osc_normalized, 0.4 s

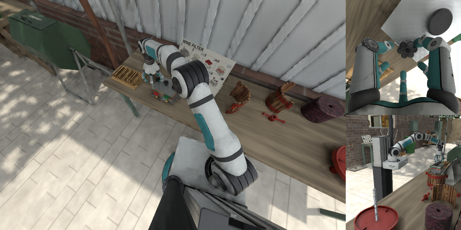R 539 520 129, 0 0 -100, -95 32 0, 78, tips 0 -47 147, 48 -18 147, 27 38 147, -28 38 147, -44 -14 147. Base. Camera 2 207 778, 41 13 -90, 29 -96 0

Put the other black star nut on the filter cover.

[0.024, 0.201, -0.002, 0.001, 0.007, 0.046, 0.02, 0.000, 0.000, 0.000, -0.024, 0.016, -0.002, 0.000, 0.000, 0.000, 0.000, 0.000, 0.000, 0.000, 0.000, 0.000, 0.000, 0.000, 0.000]
